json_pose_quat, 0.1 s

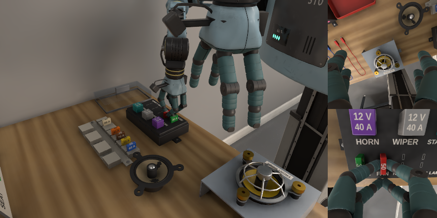R 343 -204 902, 3 -3 -100, 42 -91 4, 1, tips 19 -7 129, 19 10 130, -19 4 129, -19 -4 129. L 374 165 1157, 0 0 -100, 0 -100 0, 112, tips 19 66 131, 19 -66 131, -19 -66 131, -19 66 131. Base. Camera 536 452 1328, -21 -83 -52, -97 24 1
{"right": {"position": [0.343, -0.204, 0.902], "rotation": [0.018, 0.976, 0.217, 0.013], "gripper": 0.001, "thumb": [0.019, -0.007, 0.129], "index": [0.019, 0.010, 0.130], "middle": [-0.019, 0.004, 0.129], "ring": [-0.019, -0.004, 0.129]}, "left": {"position": [0.374, 0.165, 1.157], "rotation": [0.000, -1.000, 0.000, 0.000], "gripper": 0.112, "thumb": [0.019, 0.066, 0.131], "index": [0.019, -0.066, 0.131], "middle": [-0.019, -0.066, 0.131], "ring": [-0.019, 0.066, 0.131]}, "base": [0.000, 0.000, 0.000]}

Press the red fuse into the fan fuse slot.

{"right": {"position": [0.344, -0.205, 0.905], "rotation": [0.017, 0.976, 0.218, 0.004], "gripper": 0.000, "thumb": [0.019, 0.026, 0.104], "index": [0.019, -0.037, 0.084], "middle": [-0.019, -0.038, 0.085], "ring": [-0.019, 0.038, 0.085]}, "left": {"position": [0.377, 0.165, 1.156], "rotation": [0.000, -1.000, 0.000, 0.001]}}
